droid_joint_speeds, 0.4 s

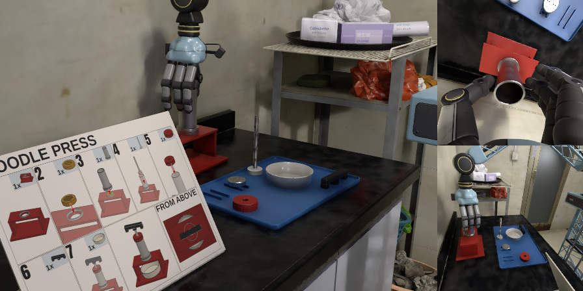R joints 15 56 28 75 -26 55 -95, 878 20 191, 1 4 -100, -36 93 3, 64, tips 0 -45 176, 30 59 178, 0 43 178, -30 59 178. Torso joints 611. Camera -167 1133 537, 61 -73 -30, -77 -64 1

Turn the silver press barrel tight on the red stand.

[0.15, 0.11, 0.33, -0.04, -0.35, 0.17, -1.52, 0.58, 0.000, 0.000, 0.000, 0.000, 0.000, 0.000, 0.000, 0.000, 0.000, 0.000, 0.000, 0.000, 0.000]
